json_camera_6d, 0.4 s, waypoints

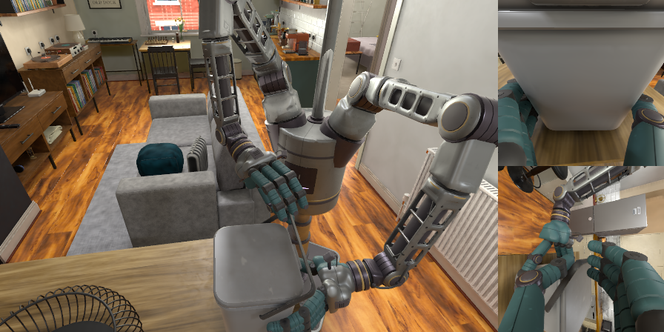R 115 131 814, 53 71 -46, 4 -57 -82, 29, tips 0 -30 232, 37 27 235, 0 27 235, -37 27 235. L 64 367 813, -98 21 2, -9 -55 83, 202, tips 0 126 228, 37 -114 233, 0 -111 234, -37 -109 235. Camera 827, 0 -83 -55
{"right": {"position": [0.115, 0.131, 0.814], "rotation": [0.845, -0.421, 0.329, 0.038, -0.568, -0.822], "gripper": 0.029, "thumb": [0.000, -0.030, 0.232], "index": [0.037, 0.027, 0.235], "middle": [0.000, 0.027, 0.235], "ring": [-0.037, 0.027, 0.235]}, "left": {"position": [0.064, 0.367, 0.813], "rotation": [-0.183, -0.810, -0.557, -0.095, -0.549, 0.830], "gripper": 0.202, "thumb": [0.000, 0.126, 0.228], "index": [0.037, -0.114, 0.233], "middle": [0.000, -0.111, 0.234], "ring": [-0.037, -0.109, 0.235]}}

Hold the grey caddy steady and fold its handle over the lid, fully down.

{"right": {"position": [0.141, 0.183, 0.856], "rotation": [0.721, -0.150, 0.677, 0.420, -0.682, -0.599], "gripper": 0.030, "thumb": [0.000, -0.030, 0.232], "index": [0.037, 0.028, 0.235], "middle": [0.000, 0.028, 0.235], "ring": [-0.037, 0.028, 0.235]}, "left": {"position": [0.064, 0.366, 0.813], "rotation": [-0.182, -0.812, -0.555, -0.093, -0.547, 0.832], "gripper": 0.193, "thumb": [0.000, 0.105, 0.237], "index": [0.037, -0.100, 0.237], "middle": [0.000, -0.095, 0.239], "ring": [-0.037, -0.098, 0.237]}}
